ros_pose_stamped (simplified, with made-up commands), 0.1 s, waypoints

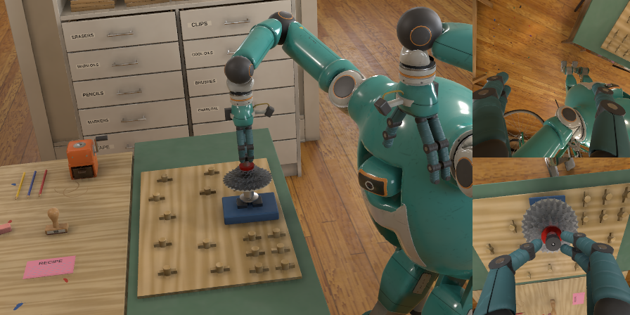R 339 -332 194, 2 6 -100, 37 93 7, 28, tips 0 -23 145, 12 22 147, -12 22 146. L 302 320 470, 0 0 -100, 0 -100 0, 126, tips 0 75 145, 12 -74 147, -12 -74 147. Base. Camera 1024 1226 1092, -34 -81 -47, -90 42 -7
right_pose: {position: {x: 0.3385, y: -0.3321, z: 0.1940}, orientation: {x: 0.190, y: 0.981, z: 0.033, w: 0.006}}
right_gripper: {position: 0.0280}
right_thumb: {thumb_x: 0.0000, thumb_y: -0.0229, thumb_z: 0.1453}
right_index: {index_x: 0.0115, index_y: 0.0225, index_z: 0.1466}
right_middle: {middle_x: -0.0115, middle_y: 0.0220, middle_z: 0.1464}
left_pose: {position: {x: 0.3017, y: 0.3197, z: 0.4702}, orientation: {x: -1.000, y: 0.000, z: -0.001, w: 0.001}}
left_gripper: {position: 0.1261}
left_thumb: {thumb_x: 0.0000, thumb_y: 0.0751, thumb_z: 0.1454}
left_index: {index_x: 0.0115, index_y: -0.0741, index_z: 0.1465}
left_middle: {middle_x: -0.0115, middle_y: -0.0741, middle_z: 0.1465}
base: {forward: 0.0000, left: 0.0000, turn_left: 0.000}

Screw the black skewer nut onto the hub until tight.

right_pose: {position: {x: 0.3404, y: -0.3315, z: 0.1940}, orientation: {x: -0.151, y: 0.988, z: 0.033, w: -0.005}}
right_gripper: {position: 0.0282}
right_thumb: {thumb_x: 0.0000, thumb_y: -0.0230, thumb_z: 0.1453}
right_index: {index_x: 0.0115, index_y: 0.0218, index_z: 0.1465}
right_middle: {middle_x: -0.0115, middle_y: 0.0214, middle_z: 0.1463}
left_pose: {position: {x: 0.3014, y: 0.3191, z: 0.4702}, orientation: {x: -1.000, y: 0.000, z: 0.000, w: 0.000}}
base: {forward: -0.0001, left: -0.0001, turn_left: 0.000}
